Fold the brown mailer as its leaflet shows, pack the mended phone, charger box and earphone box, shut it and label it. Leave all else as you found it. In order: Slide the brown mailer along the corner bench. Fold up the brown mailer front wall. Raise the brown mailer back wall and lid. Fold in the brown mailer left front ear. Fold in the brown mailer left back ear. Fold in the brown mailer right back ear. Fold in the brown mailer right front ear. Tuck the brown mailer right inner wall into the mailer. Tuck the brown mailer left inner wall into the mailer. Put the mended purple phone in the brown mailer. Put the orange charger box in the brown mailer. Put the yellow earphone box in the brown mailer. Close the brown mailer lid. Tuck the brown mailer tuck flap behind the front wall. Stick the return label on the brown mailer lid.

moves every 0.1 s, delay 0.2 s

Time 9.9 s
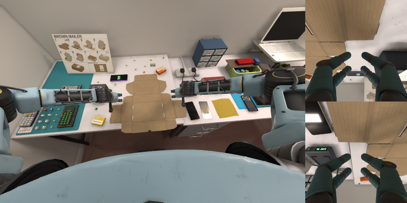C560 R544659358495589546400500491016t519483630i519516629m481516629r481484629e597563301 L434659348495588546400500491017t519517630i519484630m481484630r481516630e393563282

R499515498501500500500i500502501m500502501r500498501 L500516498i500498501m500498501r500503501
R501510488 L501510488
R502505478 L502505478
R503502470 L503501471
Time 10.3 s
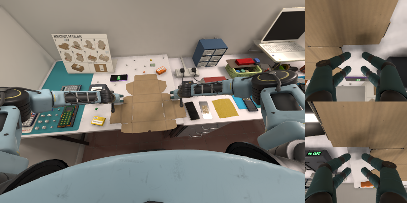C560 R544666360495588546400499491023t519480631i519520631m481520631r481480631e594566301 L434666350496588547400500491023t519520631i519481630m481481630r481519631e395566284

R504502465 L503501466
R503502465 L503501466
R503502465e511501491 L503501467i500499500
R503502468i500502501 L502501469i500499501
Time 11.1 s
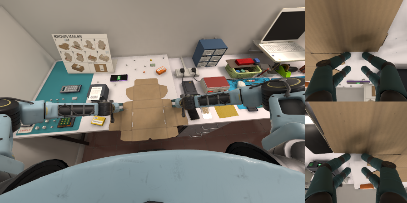C560 R545666342495588547400499491023t519480631i519519631m481520631r481480631e603568295 L436666332496588547400500491023t518520631i519481631m481480631r481520631e388568276

R501502491499500500500
hold
L500501497
Li500498500
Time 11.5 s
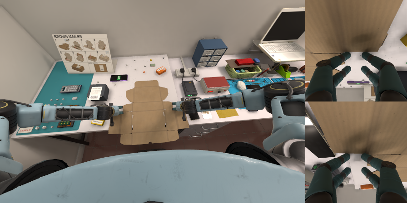C560 R546667338495588547400499492023t519480631i519519631m481520631r481480631e604568294 L436667329496588547400500491023t518520632i519480631m481480631r481520631e388568275

Ri500504502
R500491498 L502491499499500499500t501504499i500494500m500497500r500503500
R499472500 L506475503498500499500t501505499
R493462492502500500500t500497500i500507501m500503500r500497500 L518467503495500499500
R486467476505500500500i500503499 L537475499490500499500t500501500i500499500
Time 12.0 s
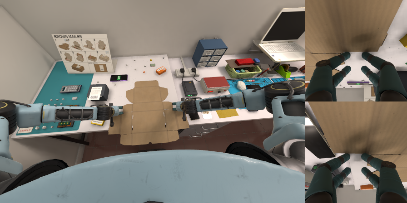C560 R546666338495588547400499492025t519480631i519521632m481520631r481480631e605567293 L436666328496589546400500491028t519522631i519477631m481479631r481521631e387566275

R479484456508500500500t500498500i500500499e500508498 L555490494485500499500i500502500e532497536
R473498443509500500500 L565502491482501499500t500499500i500502500e544503543
R470505437510500501500 L569506490481501499500
R468507434510500501500 L570507489481501498500
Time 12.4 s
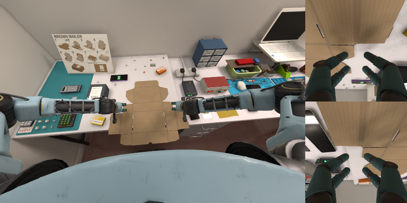C560 R541656330496586551400500492031t519477631i519524632m481523631r481477631e606567292 L448659328497593536400500491032t519524631i519476631m481477631r481523631e395564284

R468507433511500501500 L568508488481500498500
R467507432511500501500 L564508488482500498500
R467507433511500502500e464556487 L556509490485500498500
R468508433510500502500e465560475 L546510492488500498500
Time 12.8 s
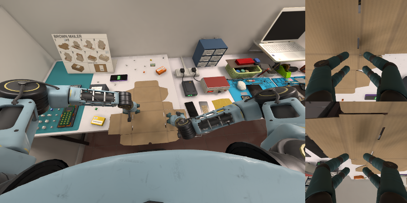C560 R531658309495579561400500492030t519477631i519523631m481523631r481477631e597581292 L470661324498599515400500491031t519523631i519477631m481477631r481523631e412568294

R468508433510500501500e468562459 L533511494491500499500
R468508432510500501500e470560447 L520512496
R468509433510500501500e472554437 L510513497
R468511435510500501500e473545431 L503514499
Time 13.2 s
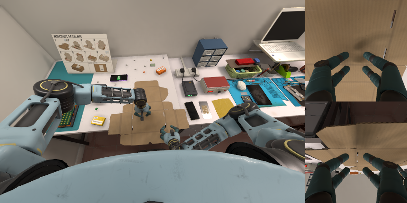C560 R521661287494572570400500492030t519477631i519523631m481523631r481477631e586601282 L485665322499600501400500491031t519523631i519477631m481477631r481523631e423573297

R469518445510500501500e473535432 L500512499
R469528459511500501500e472526438
R471539479510499501500e472518448
R473548497510499501500e469513464
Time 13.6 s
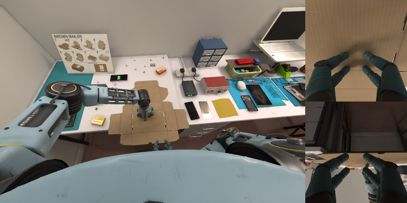C560 R511665269494563578400500493030t519477631i519523631m481523631r481477631e577614260 L487668322500600500400500491030t519523631i519477631m481478631r481523631e426575297

R478545516507499501500 Lt499500501
R484532531504499501500 Lm500499501
R491517535
R496507526
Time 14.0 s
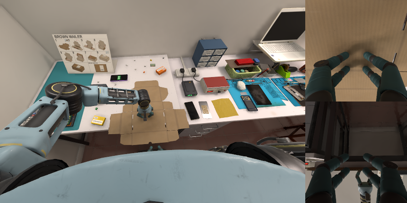C560 R503677267494554584400500493030t519477631i519523631m481523631r481477631e569618252 L487668323500600500400500491030t519523631i519477631m481478631r481523631e426575298

Li500500501
hold
R501500501500500500500
Lm500498501
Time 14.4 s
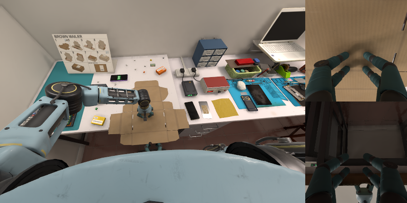C560 R500682276493553585400499492030t519477631i519523631m481523631r481477631e567618254 L487668322500600500400500491030t519523631i519477631m481478631r481523631e426575298

R500498500
R500488500
R500477500 Li500499501r500500501
R500468502499500500500
R500465505497500500500
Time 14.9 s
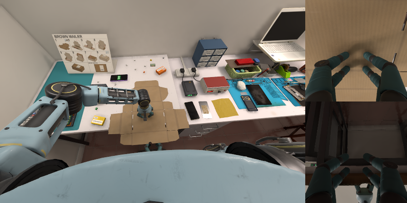C560 R501680276493553585400500492030t519477631i519523631m481523631r481477631e569617255 L487668323500600500400500491030t519523631i519477631m481478631r481523631e426575298

R499465510494500499500e514495514 Lm500497500
R499466515490500499500e513494517
R498469521487500499500e513493520 Lm500500499
R498474526485500499500
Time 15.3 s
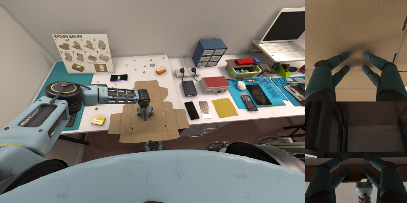C560 R500669278493557582400500492030t519477631i519523631m481523631r481477631e573616259 L487668323500600500400500491030t519523631i519477631m481476632r481523632e425575298

R497480531485500499500 Lm500502500r500500499
R497485536484500499500 Li500498500m500501500
R497493537484500499500
R497500537485500499500 L499506499
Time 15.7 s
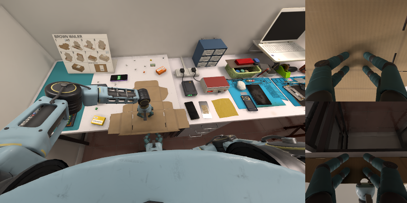C560 R500662285494570571400500492030t519477631i519523631m481523631r481477631e577613265 L487668323500600499400500491030t518523631i519477631m481476631r481523631e425575298

R497507532488501499500
R498510527491501499500 Lt500500501
R499509518
Li500499501
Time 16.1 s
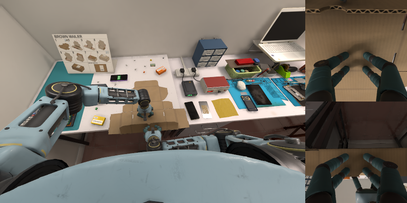C560 R499661296495581559400500492030t519477631i519523631m481523631r481477631e577612270 L487668323500600500400500491030t518523631i519477631m481477631r481523631e426575298

R500505506499500500500
L499506498500500499500
Rm500502501 Lt500501500
hold
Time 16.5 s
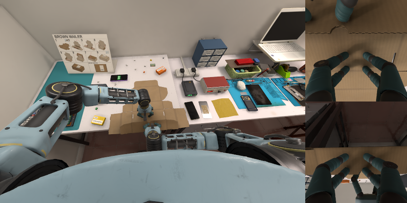C560 R498662298495583556400500492030t519477631i519523631m481522630r481477631e577611271 L487668323500600500400500492029t518522631i519477631m481477631r481523631e426575298

R502499499t500488500i500512500m500516501r500487501 Lt501502500
R506489488t500476500i500524500m500531500r500472500 L499506499
R510480479t500478499i500523499m500537498r500466498
R513473473498500500500t500487499i500515499m500532496 Lt501501501
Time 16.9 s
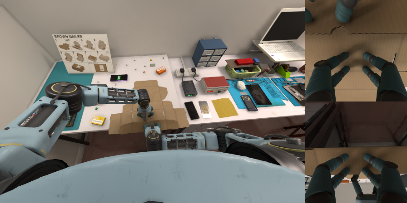C560 R499662298495583556400499492035t519474631i519525632m481523630r481476631e577611271 L487668323500600500400500492030t518523631i519477631m481477631r481523631e425575298

R518470481494501499500m500521495r500494499e515494500 Lr500500501
R525467495489501499500m500511497r500504501
R532469512485500500500m500497501r500507501
R539474527485499503500m500487503r500505501
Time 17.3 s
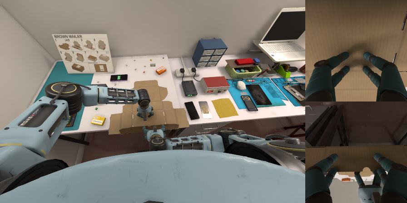C560 R502654291494584554400499491078t519453631i519547631m481561628r481445630e581611269 L487668323500600500400500492030t519523631i519477631m481477631r481523631e425575298

R544483538487498506500m500485503 Lt500502501
R547490545489498509500m500489502
R546494549492497512500
R543496550493497514500
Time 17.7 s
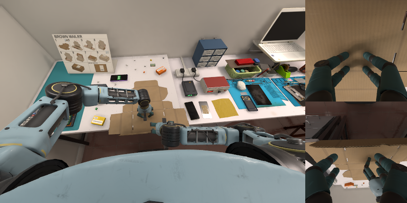C560 R514646297492591540401495491079t519452631i519548631m481554630r481452631e594602272 L487668323500600500400500492030t519523631i519477631m481477631r481523631e426575298

R538497551495496515500
R532498550496495517500
R524499549497494518500 Li500498501
R517500548498494520500
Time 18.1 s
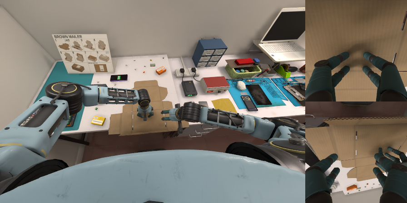C560 R529645315475592530403478487079t519452631i519548631m481548631r481452631e614582270 L487668323500600500400500492030t519523631i519477631m481477631r481523631e425575298

R510501548500493521500 L498503497
R505502547501493522500 L499497495
R502503547501492522500 L499493486r500499500
R500503546501492522500 L500491473502500500500
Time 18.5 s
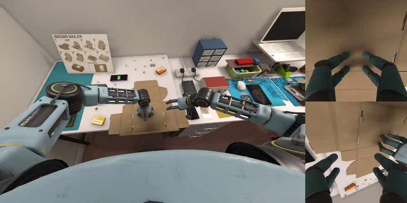C560 R534645330453585525412457481079t519452631i519548631m481548631r481452631e616577270 L487668322500600500400500492030t518523631i519477631m481477631r481523631e425575297

R499503545502492523500 L501492460503500500500t500500499i500500499e489494499
R498503544502492523500 L503496451505500500500t500499499i500501499
R498507544502493522500 L503500452508500501500
R497514544501494518500 L502504460511500501500
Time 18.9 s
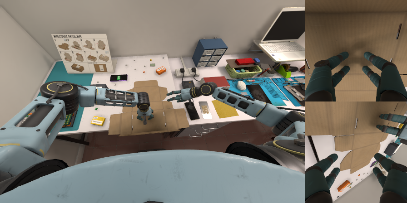C560 R534645346432570520427437473079t519452631i519548631m481548631r481452631e610584274 L487666313500600502400500492032t519524631i519476631m481477631r481523631e422574296

R496525543501495514500 L501505472515500501500
R495537543 L500506484518500501500
R488537532 L500505491516500501500
R477526517 L500503496511500501500
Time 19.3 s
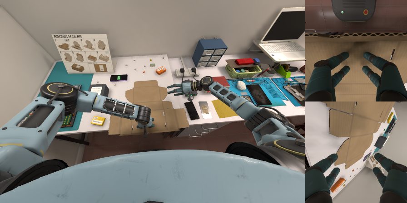C560 R534649359418556516443425468079t519452631i519548631m481548631r481452631e599592281 L488667302499599513400500492031t519524631i519477631m481477631r481523631e421575296

R469513503500500499500
R465504497
R465500496 L500502499
R465500496 Lt500499500
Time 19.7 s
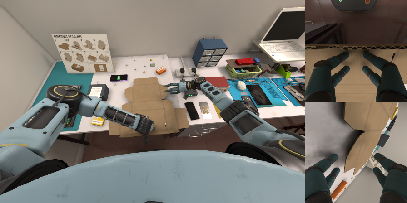C560 R529658367416552515446423467079t519452631i519548631m481548631r481452631e583595290 L489667300498596527400500492031t518524631i519477631m481477631r481523631e424578295

R471500496t500506500i500495500m500494500 L499500500496500499500
R481499497 L499496501489500499500
R491499498t500506500i500495500m500494500 L500492506483500499500
R497499498t500505500i500495500m500494500 L502489513480500499500e498485506
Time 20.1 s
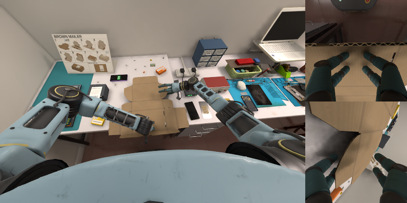C560 R518658367416553515445423467077t519454631i519547631m481547631r481452631e580597290 L489668300498596527400500492030t518523631i519477631m481477631r481523631e424578295

Ri500495500m500495500e500497503 L507490523482500498500e504487506
Rt500503500i500494500m500495500r500506500 L512493533487500498500
Rt500510499i500483498m500483498r500519499 L512498534492500498500
Rt500518497i500472495m500472495r500532497 L509506524496500499500
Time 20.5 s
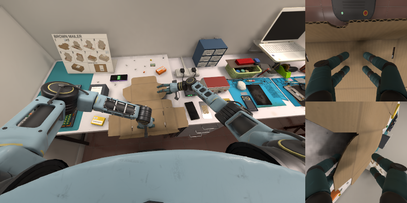C560 R516658366416553515445423467064t519461631i519541631m481540631r481452631e579597290 L489665303499600507400499492030t518523631i519477631m481477631r481523631e423574297

Rt500498500i500503500m500503500r500504500 L504512512
L501515504
Rm500516502r500487501 L499513501r500501500
Rr500492500 L499509500
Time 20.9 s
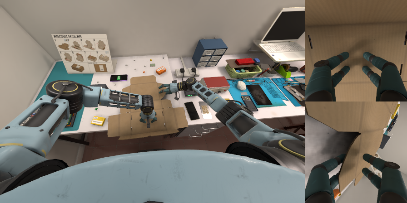C560 R516659366416553515445423467034t519472629i519523629m481522629r481473630e580597290 L492666312500600500400500492030t518523631i519477631m481477631r481523631e427575297

hold
hold
hold
Lt500500501
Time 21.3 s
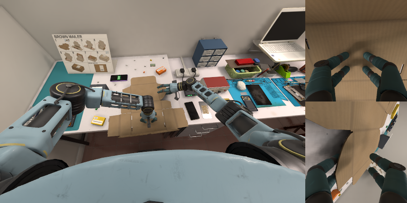C560 R516658367416553515446423467059t519462631i519538631m481537631r481459631e579597291 L493668313500600500400500492030t518523631i519477631m481477631r481523631e428576297

Rr500502499 Li500499501
hold
Rr500503500 Lr500500501
Rr500503500 Lm500499501
R500499500r500504500
hold
Rr500504500
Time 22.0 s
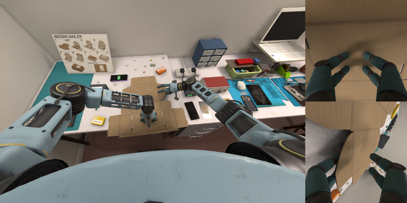C560 R516658367416553515446423467059t519462631i519538631m481538631r481460631e579597291 L493668313500600500400500492029t519523631i519477631m481477631r481523631e428576298

Lt500501500
R499498500501499499500
R497490497505494498500r500503500
R495481494510489497500r500503500
R494473492514485496500r500503501
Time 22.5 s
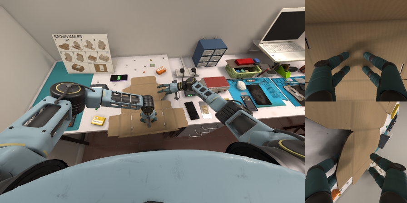C560 R516658367416553515445423467059t519462631i519538631m481538631r481461631e580596292 L493668313500600500400500492029t519523631i519477631m481477631r481523631e428576298

R494470491516483496500t500505500i500495500m500495500r500502500
R495470490516482496500r500501500 Li500498500
R496470488517482496500t500505500i500495500m500495500r500501500
R499471486517482496500t500501500i500499500m500499500 Li500498501m500498501
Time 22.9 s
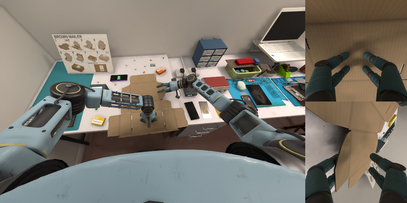C560 R514650364417555510449432447055t519465631i519536631m481536631r481461631e585594291 L493668313500600500400500491029t519523631i519478631m481478631r481523631e428576298

R501472485517483496500t500510499i500485498m500485498r500517499 Li500498501
R502473484517483497500t500520496i500471492m500471492r500532493
R503473483517483497500t500526492i500464486m500464485r500539487 L498506499
R502473480517483497500i500475488m500474488r500527489e519489495 Lm500497501
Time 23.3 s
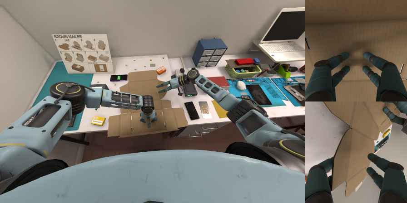C560 R514641360418557504459446426041t519470630i519526630m481526630r481468631e591592289 L493668313500600500400500491030t519523631i519477631m481478631r481523631e428576297

R501474478517483497500t500515496i500484494m500484494r500516495e519488495
R499473477516483498500t500505501i500501504m500497502r500501502 Li500498501
R498474476516482498500t500502501i500503503m500500502r500499502
R496475473516482498500t500500499i500500499m500500499r500500499
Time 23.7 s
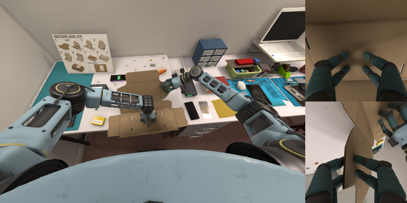C560 R515633353420560500473464411000t519488627i519502623m481504624r481490626e597588287 L493668314500600501400500491031t519523631i519477631m481478631r481523631e428576297

R494477470516482498500t500499498i500499497m500500498 Lt500499500r500499500
R492480467516482499500m500500498r500501498 L499506497m500497500
R491482466516482499500t500502498i500498498m500499498r500503498
R490485467516482499500t500502499 Li500498500
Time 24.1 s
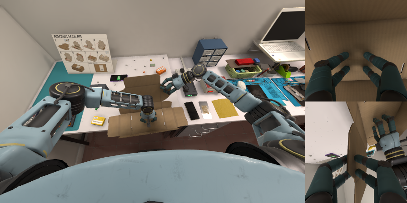C560 R514626346421562496488479403001t519486627i519503623m481505624r481488627e601586285 L492668313500600500400500491031t519524631i519477631m481477631r481524631e427576297

R490488470516484499500i500501500m500501500r500502499
R492492478512488500500 Lr500498500
Ri500501500m500502501r500502499
Rr500503499 Lm500499501
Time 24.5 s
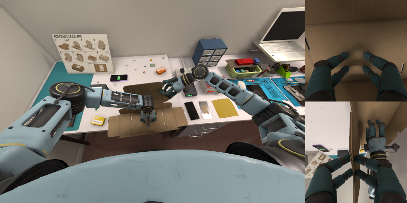C560 R512621334424564493509500400001t519486626i519503622m481505623r481488626e606584281 L492668314500600500400500491031t519523631i519477631m481476631r481524631e428576297

Rt500491505i500515509m500509508r500491505
Rt500490505r500490505 Li500499501
Rm500506506
Rm500499502 Lm500500501
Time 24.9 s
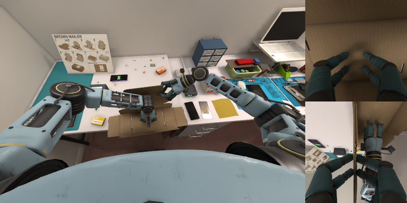C560 R511620333424564492513504401012t519482629i519511627m481511628r481484628e606584281 L492668314500600500400500491031t519523631i519476631m481476631r481523631e428576297

Rm500496500
Ri500501500m500495500 Li500499501
Rm500495500 Lt500499500
Rm500495500 Lm500501500
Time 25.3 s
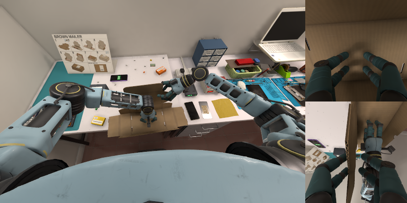C560 R511620333424564492513504401025t519477631i519519631m481512631r481478631e606584281 L493668314500600500400500491031t519523631i519477631m481476631r481524631e428576297

Rm500495500
Rt500505499i500492498m500493497r500508498 Lr500497500
Rt500514495i500478491m500481489r500522492
Rt500522490i500467481m500472479r500534483
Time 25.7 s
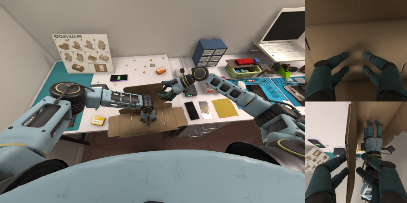C560 R511620333424564492513504401026t519477631i519519631m481506631r481478631e606584281 L493668314500600500400500491031t519524631i519477631m481476631r481524631e428576297

Rt500519491i500471482m500475480r500531482 Lt500498501
Rt500515493i500485490m500474479r500528483
R500500499i500487492m500475480 Lt500498500
R499502499 Lm500502500
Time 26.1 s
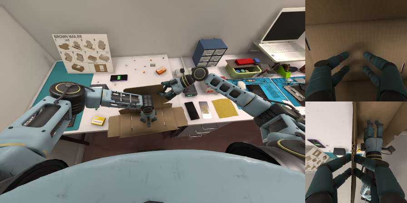C560 R511620333423564492513504401000t519486628i519500623m481499627r481487629e606584281 L493668314500600500400500492031t518523631i519476631m481476631r481523631e428576297

R498504499 Lr500501500
Li500499500r500502500
Li500499500
Li500499500r500502500
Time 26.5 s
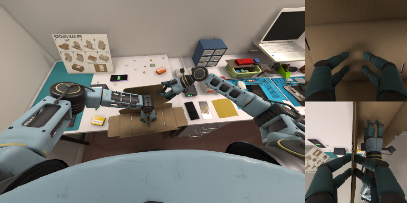C560 R511621333423564493513504401000t519486628i519500624m481499627r481487629e605584282 L492668314500600500400500492031t518523631i519477631m481477631r481522631e428576297

Li500499500
Li500500501
Li500500501m500502499
L492497494
L480482487500500499500t501498500i500499500
L462473481502499496500i500501500m500499500
L446474479503498492500t500501500e431475482
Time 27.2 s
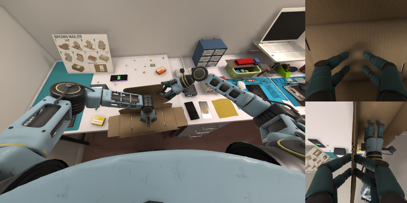C560 R510621333423564493513505401000t519487628i519500624m481499627r481487629e605584282 L492668313500600500400500492030t518522631i519476631m481478631r481523631e427576297

L434484478504498488500e420476468
L428492478504498486500
L427495478504497486500
L427496477504497486500
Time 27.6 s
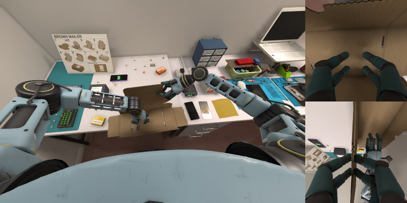C560 R511620333423564493513505401000t519487628i519500624m481499627r481487629e606584281 L475661307509600504401510490029t519522631i519477631m481477631r481523631e401567289

L428496478504497486500
L429496478505497485500e449484413
L435498475507497486500e461487410
L445500468510497489500
